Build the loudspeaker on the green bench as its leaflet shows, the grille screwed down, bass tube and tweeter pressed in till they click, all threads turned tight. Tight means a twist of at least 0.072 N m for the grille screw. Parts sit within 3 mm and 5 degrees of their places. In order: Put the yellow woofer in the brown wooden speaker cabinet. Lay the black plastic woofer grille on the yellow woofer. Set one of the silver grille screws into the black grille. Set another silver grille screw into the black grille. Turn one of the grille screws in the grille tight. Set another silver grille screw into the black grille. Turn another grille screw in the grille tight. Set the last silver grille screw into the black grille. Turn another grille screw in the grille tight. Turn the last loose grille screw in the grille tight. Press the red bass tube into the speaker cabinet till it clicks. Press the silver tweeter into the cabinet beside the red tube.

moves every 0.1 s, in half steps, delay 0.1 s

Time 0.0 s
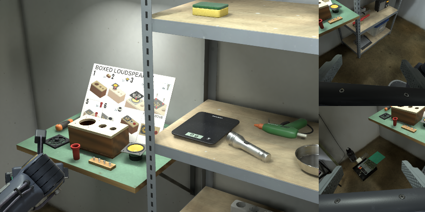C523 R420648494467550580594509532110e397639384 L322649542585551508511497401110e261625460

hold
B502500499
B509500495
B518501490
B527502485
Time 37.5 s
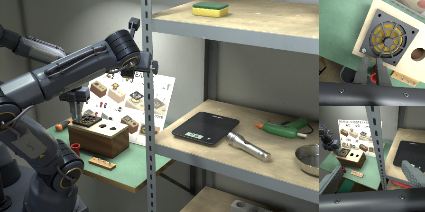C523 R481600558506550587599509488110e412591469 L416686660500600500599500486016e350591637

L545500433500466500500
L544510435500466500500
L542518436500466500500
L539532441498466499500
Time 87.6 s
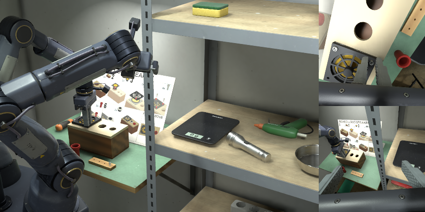C523 R481600557506550587599509488110e412591469 L425690659500600500478500402008e382585613

L497500501500584500500
L497500501500604500500
L497500501500610500500
L497500501500610500500
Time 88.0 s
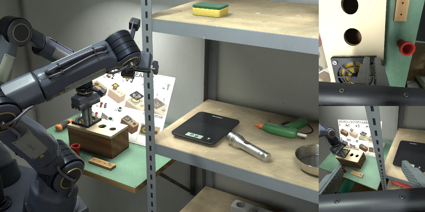C523 R481600557506550587599509488110e412591469 L425690659500600500426500433008e377585618

L497500501500612500500
L497500501500610500500
L498500499500612500500
L498500499500610500500
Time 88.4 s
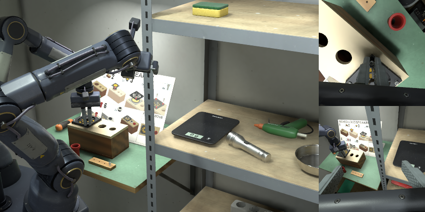C523 R481600557506550587599509488110e412591469 L425691659500600500401500510008e372586624

L498500499500612500500
L497500501500610500500
L497500501500612500500
L498500499500612500500
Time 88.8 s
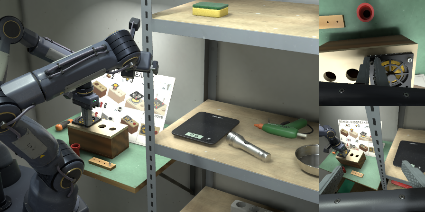C523 R481600557506550587599509488110e412591469 L425691659500600500441500581008e367588629

L498500499500610500500
L498500499500610500500
L498500499500612500500
L498498499500612500500e478516527
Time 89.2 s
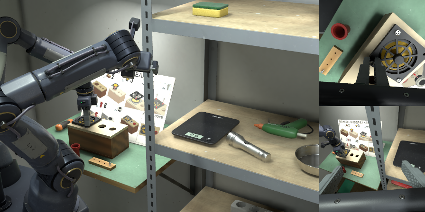C523 R481600557506550587599509488110e412591469 L425691659500600500519500598008e363590633

L498498499500612500500
L498498499500610500500
L498498499500610500500
L498498499500610500500
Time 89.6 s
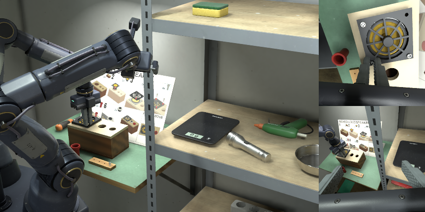C523 R481600557506550587599509488110e412591469 L425691659500600500591500542008e359594638

L500498500500610500500
L498498499500610500500
L498498499501604498510
L498498499500562500506
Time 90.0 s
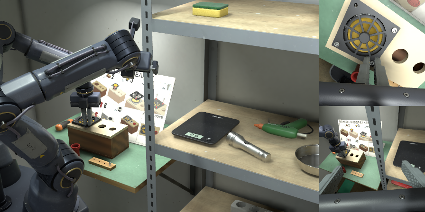C523 R481600557506550587599509488110e412591469 L425691659500600500596500472008e356597642

hold
L500498500
L500498500501498498500
hold
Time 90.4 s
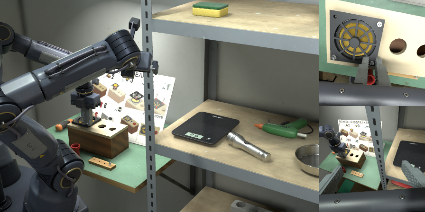C523 R481600557506550587599509488110e412591469 L425690659500600500590500456014e356597643

hold
L498500499
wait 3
L498498499498456499500
L498498499498414499500
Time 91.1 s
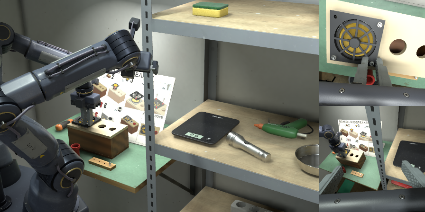C523 R481600557506550587599509488110e412591469 L425691659500600500592500460014e356597642

L499500497500396500500
L499500497499390502500
L499500497499390502500
L498500499500390500500
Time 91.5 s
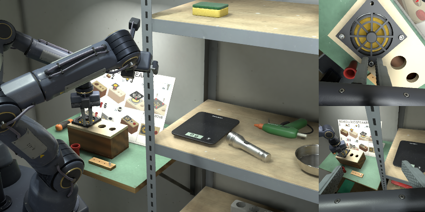C523 R481600557506550587599509488110e412591469 L425691659500600499593500537013e360593638

L498500499500390500500
L498500499500390500500
L499500497500390500500
L500500496500390500500
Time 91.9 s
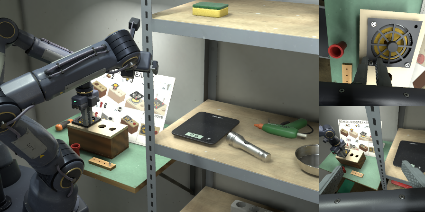C523 R481600558506550587599509488110e412591469 L425691659500600500525500597013e363590633

L499500497500390500500
L498500499500388500500
L498500499500390500500
L500500500500388500500
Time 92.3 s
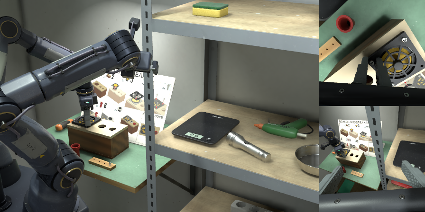C523 R481600557506550587599509488110e412591469 L425691659500600500454500589014e367588629

L498500499498390499500
L498500499500390500500
L498500499500390500500
L498500499500390500500
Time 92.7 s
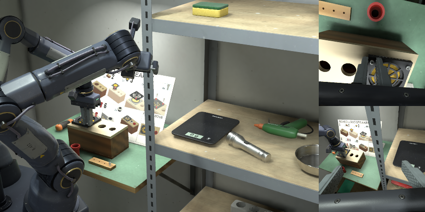C523 R481600557506550587599509488110e412591469 L425691659500600500403500526014e372586624

L496500498500390500500
L497500496500390500500
L499500497500390500500
L501500498500390500500
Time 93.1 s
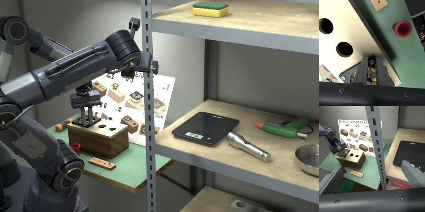C523 R481600557506550587599509488110e412591469 L424690659500600500416500446014e377585618

L498500499500390500500e520498481
L497500501500396500486
L497500501500438500500
L498500499500490500500
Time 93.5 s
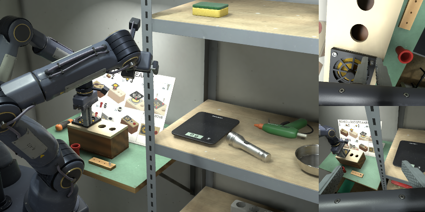C523 R481600557506550587599509488110e412591469 L425690659500600500476500403014e381584614

L497500501500544500500
L497500501500584500500
L497500501501604498500
L497500501501610498500
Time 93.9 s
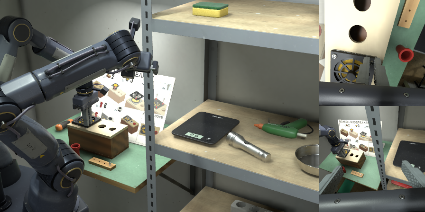C523 R481600557506550587599509488110e412591469 L425690659500600500440500420008e377585618

L497500501500610500500
L499500502500612500500
L499500502500608500500
L499500502500612500500
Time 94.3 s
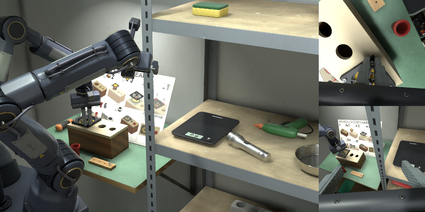C523 R481600557506550587599509488110e412591469 L424691659500600500401500490008e372586623

L499500502500612500500
L499500502500612500500
L499500502500610500500
L500500500500610500500
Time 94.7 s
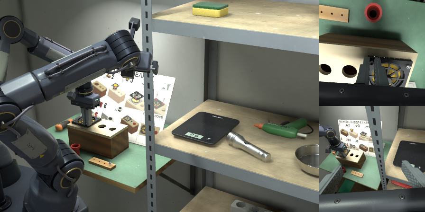C523 R481600557506550587599509488110e412591469 L424691659500600500425500567008e368587628

L502500501500610500500
L502500501500612500500
L502500501499612497500
L502500501499612497500
